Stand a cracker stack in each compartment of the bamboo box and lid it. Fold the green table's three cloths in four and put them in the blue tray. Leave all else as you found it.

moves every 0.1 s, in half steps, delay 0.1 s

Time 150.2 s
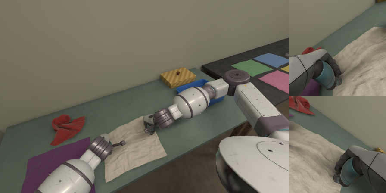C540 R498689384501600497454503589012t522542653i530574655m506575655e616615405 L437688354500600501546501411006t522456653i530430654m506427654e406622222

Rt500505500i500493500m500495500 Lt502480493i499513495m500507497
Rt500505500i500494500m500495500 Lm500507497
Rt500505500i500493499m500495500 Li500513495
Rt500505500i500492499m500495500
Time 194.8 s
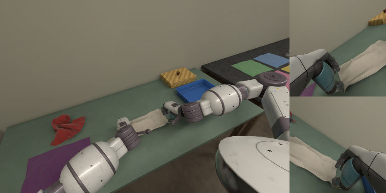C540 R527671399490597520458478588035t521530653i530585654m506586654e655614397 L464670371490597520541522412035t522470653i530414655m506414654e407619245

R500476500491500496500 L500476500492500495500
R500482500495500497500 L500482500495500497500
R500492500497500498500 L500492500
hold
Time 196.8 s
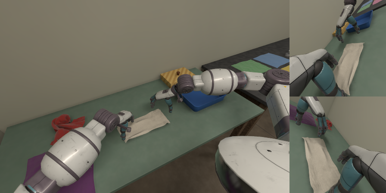C540 R518667415497600503407496537104t521496653i530620654m506621655e659610395 L466666375499600505470505405105t521505653i530380655m506380654e407613245

R481504526499466497500e472496510 L509506508496536500500
R479504522498466496500 L511506509497536501500
R478506516498466496500 L511506512497534501500
R475510513499466497500 L516508512496534500500
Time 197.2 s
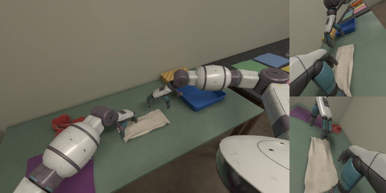C540 R514668420499600501401498513105t521495653i530620654m506621655e653610398 L468667377500600503446502416105t521505653i530379655m506380654e408614250

R470508509498464499500 L520508513496534500500
R464510501498464499500 L528508516497534501500
R459512493501466498500e443510515 L534512517499534502500e514512549
R454514487501466498500e437508517 L539514520500536500500e518512554
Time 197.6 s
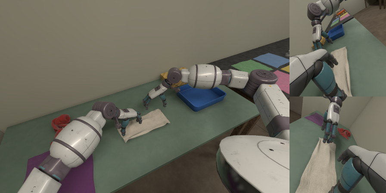C540 R508670421500600500401500487105t521495653i530620654m506621655e643613401 L473668380500600500427500432105t521505653i530379655m506380654e411618259

R449516484501466498500e431512515 L545516522500534500500e522514559
R444520480500470500500e429516511 L552520526500530500500e523516560
R440526478500476500500e430516510 L558524528500524500500
R443526478500486500500e438514508 L556528527500514500500
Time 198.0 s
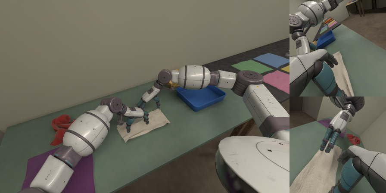C540 R497673418500600501407501463105t521495653i530620654m506621655e629616404 L482672384500600500413500451105t521505653i530379655m506380654e415621271

R449526476e449510505 L551526524500506500500
R461522480 L539522518
R473512487500500500500 L527512513
R485506493 L514508504
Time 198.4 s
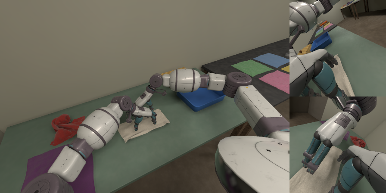C540 R487679413501600500409501458105t521495653i530620654m506621655e619618405 L493677390500600500409500458105t521505653i530379655m506380654e419624280

R495502497
L500500500
hold
hold
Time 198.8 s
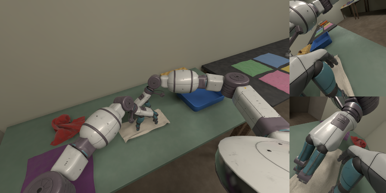C540 R485679412501600500410501457105t521495653i530620654m506621655e617619405 L494678390500600500409500458105t521505653i530379655m506380654e420625281

R500508500 L500506500
R500516500 L500516500
R500526500 L499526502
R500530500 L499530502
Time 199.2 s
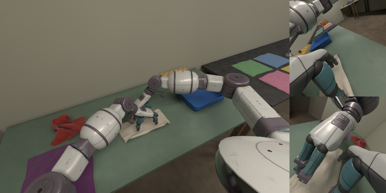C540 R485682412501600500410501457105t521495653i530620654m506621655e617620405 L494680390500600500409500457105t521505653i530379655m506380654e420626281

R500532500 L500532500
R499528502e498508499 L500530500e502508501
R500522500 L501522498
R500516500 L500514500
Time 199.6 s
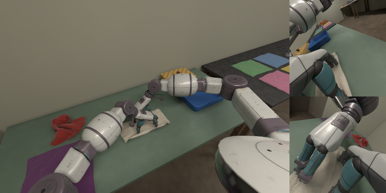C540 R485688413501600500410501457105t521495653i530620654m506621655e616623405 L494687390500600500410500457105t521505653i530379655m506380654e420629281

L501510498
R502508501 L500504500
hold
hold
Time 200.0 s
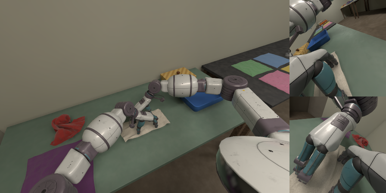C540 R485689412500600500410500457105t521495653i530620654m506621654e617623405 L494688390500600501410500457105t521505653i530379655m506380654e420630281

hold
Lm500499501
hold
L500504500
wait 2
Rt500503500i500496500m500496500 Lt500496500i500503500m500503500
Rt500507500i500492500m500492500 Lt500493500i500506500m500506500
Rt500510500i500490500m500489500 Lt500490500i500509500m500510500
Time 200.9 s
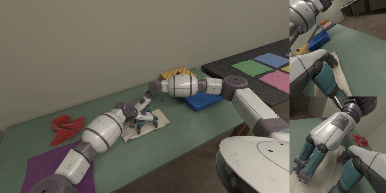C540 R485689412499600500410500457102t521497653i530618654m505620654e617624405 L495688390501600501410501457101t521502653i530382655m505380655e420630281

Rt500510500i500494500m500494501 L499504502t500495500i500504500m500511500
Rt500505500i500496500m500494501 Lt500495500i500504500m500505500
Rt501500500i500499500m500499500 Lt500499500i500499500m501500500
Rt501510500i499492500m500495500 Lt500489500i500507500m500503500
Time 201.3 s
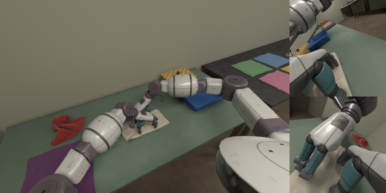C540 R485689412500600500410500457085t521506653i530609654m505613654e617623405 L495688390500600501409501458086t521495653i530388655m506389654e420630281

Rt501520500i499486500m500492500 Lt501479500i499513500m500507500
Rt501522499i500485500m500491500 Lt501474499i499517500m500510500
Rt500515499m500491500 Lt501481498i500513499m500510499
Rt500507499i500493499m500491500 Lt500491498i500509499m500509499
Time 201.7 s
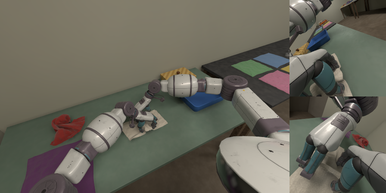C540 R485689412500600500410500457057t522523653i530595655m506604654e616623405 L495688390500600501409500457054t522474653i529402655m506397654e420630281

Rt500502500m500492500 Lt500498500i500506500m500509500
Rt500499500i500497500m500494500 Lt500502501
Ri500498500m500496500 Lm500504501
Rt500504500i500495500m500495500 Li500503499m500503500
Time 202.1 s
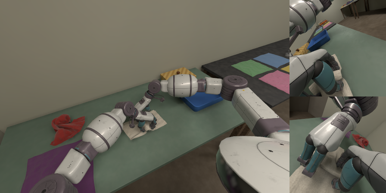C540 R485689412500600500410500457046t522526652i530590654m506596654e616623405 L495688390500600501409501457042t522470653i529408655m506407654e420630281

Rt500503500i500496500 Lt499501500i500503500m500503500
Rt500502500
Rm500498500 Lt499502500
hold
Rt500499500
Rm500499501 Li501500500
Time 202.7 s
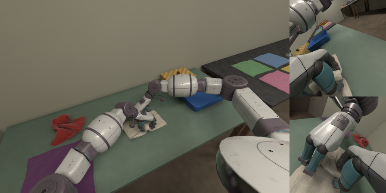C540 R485689412501600500410501457041t522527653i530586654m506591654e616623405 L495688390500600501409501457041t521472653i529410655m506410654e420630281

Rt500504500i500498500m500498501 Lt500496500i500503500m500502500
Rt501514498i500492499m500495500 Lt501487498i500509498m500505499
Rt502524494i500485496m500492498 Lt502477494i500516496m500508498
Rt502525493i500483496m500490498 Lt502475493i500518496m500510498
Rt501518494i500487496m500491498 Lt502482494i500513497m500508498
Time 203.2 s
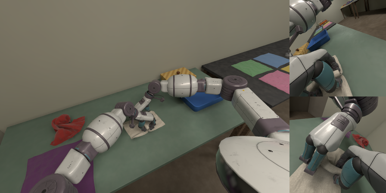C540 R485689412500600500410500457014t523545649i530575652m506584652e616623405 L494688390500600500410500457015t523455649i530422652m506417653e420630281

Rt501510497i500492498m500493499 Lt501490497i500508498m500507499
Rt501509498i500491498m501495500 Lt501491498i500508498m500506499
R500502500m501496500 Lt501492498
Rt500507498 L500502500t501493498m500504500
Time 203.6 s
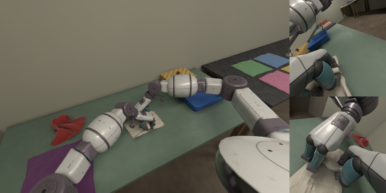C540 R485689412501600500410501457001t524552648i530571652m506575652e616623405 L494688390500600500410500457001t523447648i530427652m506424652e420630281

Rt500504499i499492498m500497500 Lt500496499i500507498
Rt499500501i500495500m499499501 Lt500500501i500504500m500502501
Rt499496502i500498500m499501501 Lt500503502i500502500m500500501
Rt499496502i500499500m500501501 L499504502t500505503i500500501
Rt499496502i500501501m500501501 Lt499505502i500499501
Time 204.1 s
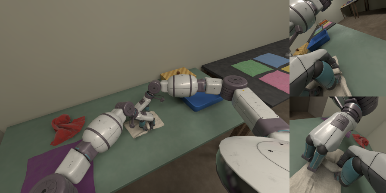C540 R485689412501600500410501457003t523548650i530570653m506574653e616623405 L495688390500600501409500457003t522450650i530428653m506426653e420630281

Rt499496501i500502501 Lt499505502i500498501m500499501
Rt499496501
Ri500502501m500501501 Lt500504501
Rt500500501i500501501 Lt500501501i500500501m500500501
Rt501507498i500496499m500498500 Lt501494498i500504499m500503500
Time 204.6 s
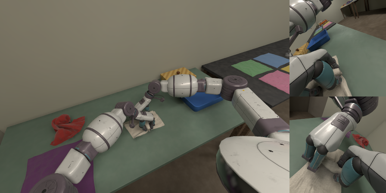C540 R485689412501600500410501457008t522544652i530570653m506574653e616623405 L495688390500600500409500457007t522454652i530427653m506426653e421630281

Rt502516495i500491497m500495499 Lt501485495i499510497m500505498
Rt502518494i500488496m500494498 Lt502482494i499512496m500507498
hold
Rt501516494m500496498 Li500511496
